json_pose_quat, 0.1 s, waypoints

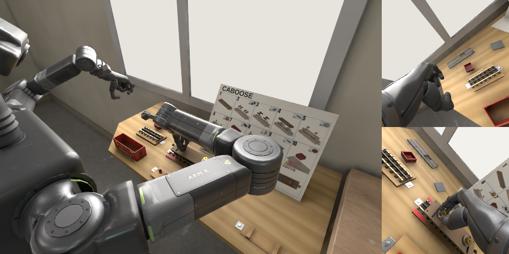R 462 -14 75, -1 0 -100, 97 25 -1, 9, tips 14 34 124, 24 58 125, 6 58 125, -10 42 56, -22 42 51. L 449 326 197, 0 0 -100, -100 0 0, 23, tips 17 -20 106, 17 -74 107, 6 -44 74, -10 -40 66, -21 -39 59. Base. Camera 26 -451 586, 62 55 -56, 65 -76 -3
{"right": {"position": [0.462, -0.014, 0.075], "rotation": [0.003, -0.611, -0.791, 0.004], "gripper": 0.009, "thumb": [0.014, 0.034, 0.124], "index": [0.024, 0.058, 0.125], "middle": [0.006, 0.058, 0.125], "ring": [-0.010, 0.042, 0.056], "little": [-0.022, 0.042, 0.051]}, "left": {"position": [0.449, 0.326, 0.197], "rotation": [0.001, 0.707, -0.707, 0.001], "gripper": 0.023, "thumb": [0.017, -0.020, 0.106], "index": [0.017, -0.074, 0.107], "middle": [0.006, -0.044, 0.074], "ring": [-0.010, -0.040, 0.066], "little": [-0.021, -0.039, 0.059]}, "base": [0.000, 0.000, 0.000]}

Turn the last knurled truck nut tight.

{"right": {"position": [0.463, -0.014, 0.075], "rotation": [0.000, -0.852, -0.523, 0.002], "gripper": 0.000, "thumb": [0.017, 0.050, 0.119], "index": [0.022, 0.049, 0.122], "middle": [0.005, 0.051, 0.122], "ring": [-0.011, 0.042, 0.056], "little": [-0.021, 0.041, 0.052]}, "left": {"position": [0.449, 0.327, 0.197], "rotation": [-0.001, 0.709, -0.705, -0.003], "gripper": 0.024, "thumb": [0.016, -0.020, 0.107]}}
